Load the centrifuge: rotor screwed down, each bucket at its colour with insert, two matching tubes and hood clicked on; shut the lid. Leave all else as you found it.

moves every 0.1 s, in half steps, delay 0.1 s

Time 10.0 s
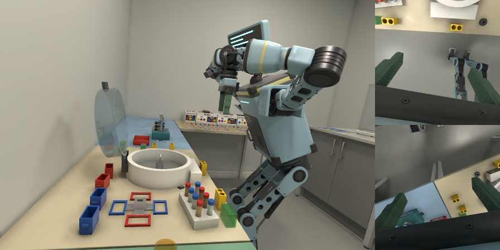C509 R554495539500600500500500400110e544456614 L538517446500600501500499600110e603470404

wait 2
L500500498
L502502496502498500500
L504504494
L504506490504496502500e514512493
L505506488504496502500e516512493
L505506488504496502500e514518491
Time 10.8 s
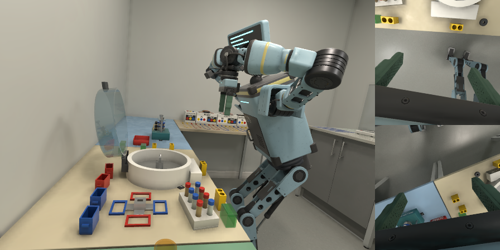C509 R554495539500600500500500400110e544456614 L539518444499600503498497600110e605473403

L505510488506494500500e516522489
L505514488508494500500e516526489
L505514488508494502500e516530489
L506516490508496502500e513536487
L506518492510496502500e511542487
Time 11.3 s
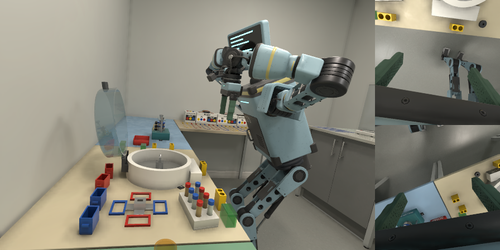C509 R554495539500600500500500400110e544456614 L540521441498600510493490599110e609481400

L504522496512498499500e506542490
L500524500512498499500e504544490
L498524506512500501500e500544492
L497524512512502501500e496548492
L493526518512504499500e484548495
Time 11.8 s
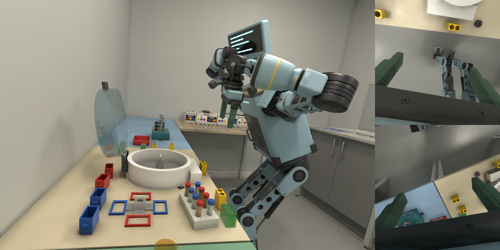C509 R554495539500600500500500400110e544456614 L541526441497598519492480598110e610490398

L489526523510506500500e478548495
L487524529510508500500
L486520535510512502500e468544499
L484520539508514502500e462536502
L482516543506514502500e456526506
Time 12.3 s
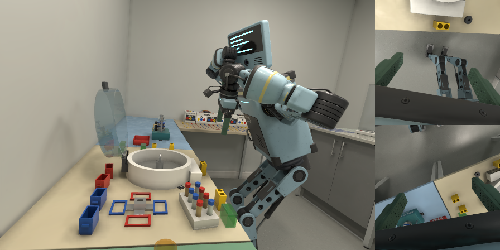C509 R554495539500600500500500400110e544456614 L538532448498595530499470595110e604503397

L482512549504516500500e450526508
L482508549502518500500e448520510
L482508549500518502500e449514512
L482504549498518502500e447506514
L484500549496520502500e443500519
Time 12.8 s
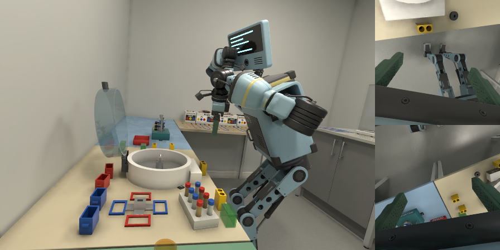C509 R554495539500600500500500400110e544456614 L533536462503595532515468593110e588510400

L484498545494520504500e449490518
L488498543492518504500e453484518
L490496539490518504500e453480520
L490494535488516503500e451482522
L489492531486516503500e455476522
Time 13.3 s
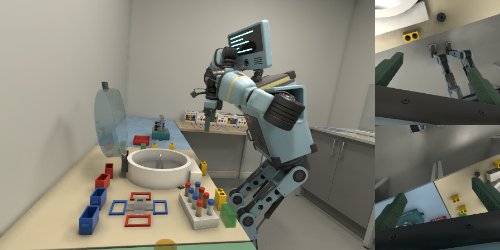C509 R554495539500600500500500400110e544456614 L530535472505597525531475592110e577507405

L491492526486514505500e463468522
L493492522486512505500e469466519
L493494518488512505500e473468519
L495494516488510505500e477472517
L495492512488508505500e479474517
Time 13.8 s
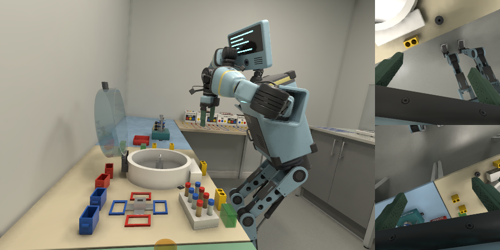C509 R554495539500600500500500400110e544456614 L527533479504599512544488589110e567499410

L496496508488506505500e483476515
L494496506490506502500e485480513
L496494504492504502500
L498496504494504502500e494486508
L498498502
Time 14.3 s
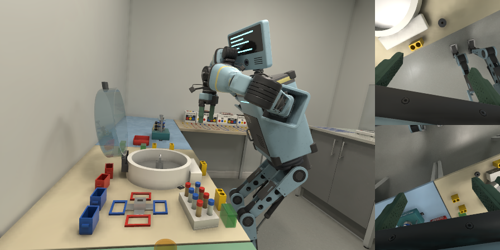C509 R554495539500600500500500400110e544456614 L526532481501600501549499587110e562492414

hold
L500498500498500500500
hold
hold
hold
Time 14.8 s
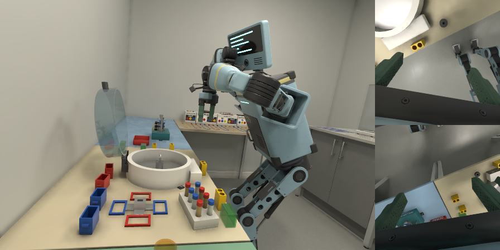C509 R554495539500600500500500400110e544456614 L526531482500600500550500586110e561492415

Re494506498
Re484520493
Re477532487
Re481530489
hold
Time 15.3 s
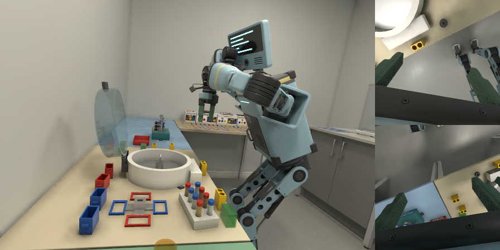C509 R554495539500600500500500400110e540462612 L526532482500600500550500586110e561492415

hold
hold
B500501500
B501504500
B502507500
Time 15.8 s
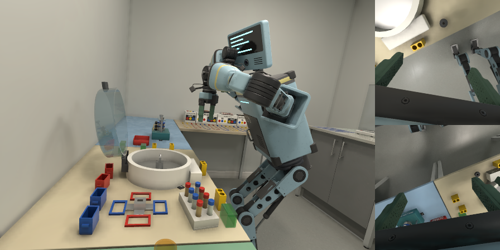C509 R554495539499600500500500400110e540462611 L526531481500600500550500586110e561492414

B504511500
B505515500
B506519501
B507522501
B508524500
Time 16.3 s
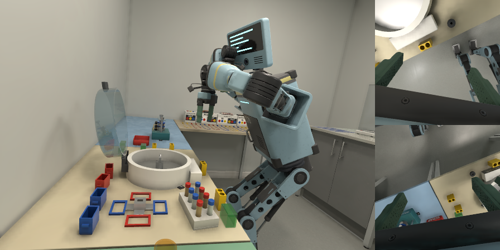C509 R552495531499600500501500400110e538462605 L523531474500600500550500587110e559492408

B508527500
B509530501
B510532501
B511534500
B511536500
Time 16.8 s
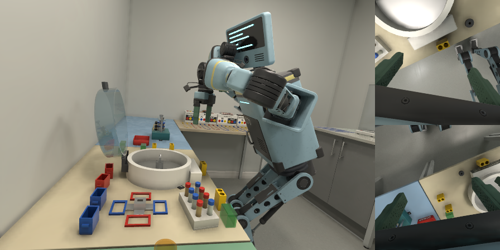C509 R546495513499600500501500400110e532462586 L518531456500600500550500587110e554492389

B511537501
B512538501
B512539501
B512539501
B512539501
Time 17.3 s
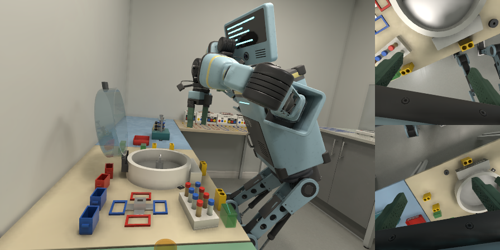C509 R540495492500600500501500400110e526462565 L512532435500600500550500587110e548492368

B512538500
B512537500
B512536501
B511535501
B510533500
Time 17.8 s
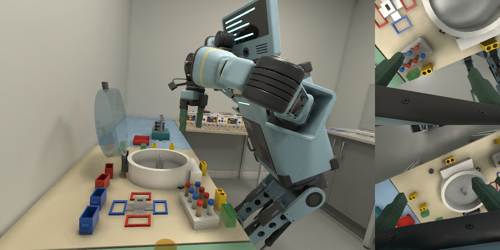C509 R534495474500600500501500400110e520462548 L506531416500600500550500587110e543492352

B509531500
B509529501
B508526501
B507523500
B506520500
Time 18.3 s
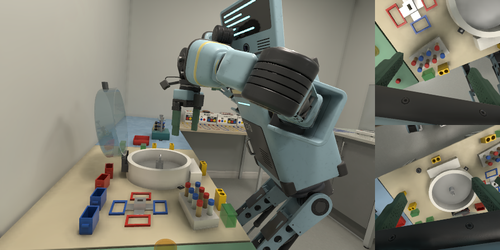C509 R530495458500600500501500400110e515462532 L502532400500600500549500587110e539492335

B505516500
B504513500
B503509500
B502506501
hold
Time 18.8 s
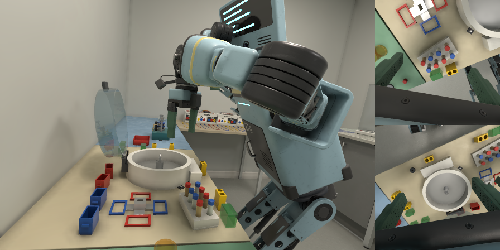C509 R527495450500600500501500400110e513462523 L500532393500600500549500587110e536492327

hold
hold
hold
hold
R500502500 L498502498
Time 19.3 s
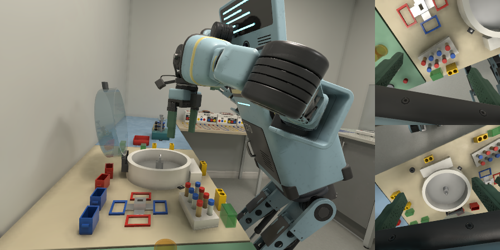C509 R527495450500600500502500400110e513462523 L500531393500600500549500587110e536492326

R498514508 L494510498500496500500
R495532516500498500500 L486522497500488500500
R489560531500496500500 L472542493500478500500
R486586545500494500460 L457562490500470500460
R484602553500494500460e483562561 L447578486500462500460
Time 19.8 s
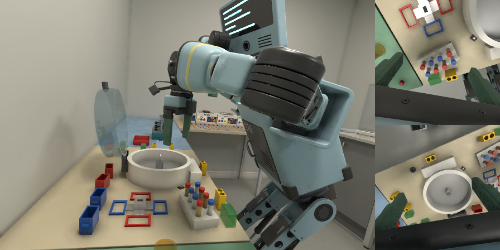C509 R526507456499600500504500400109e509470530 L494540391501600500536500593110e535495326

R483608555500494500460e487568561 L441588485500458500460
R485610557500492500460e491574564 L439592483500456502460
R485612557500492500463e499570564 L439592483500456502466
R483612557502492500500 L443584485500458502500
R483610557502492500500 L451570488500464502500
